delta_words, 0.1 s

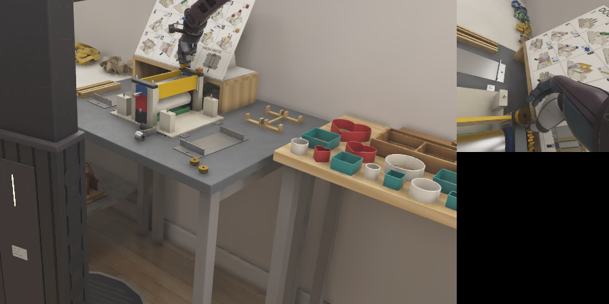R -113 443 1708, 1 100 -1, -30 1 95, 26, tips 2 18 104, 20 57 105, 5 57 105, -8 34 55, -18 33 50. Base. Camera 1415, 3 40 91, 100 -8 0

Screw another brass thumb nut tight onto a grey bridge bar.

R left 24 up 1 near 22 tipaway 0 close 2t511503501i500501500m500500500r500500500l500500500 B500500500
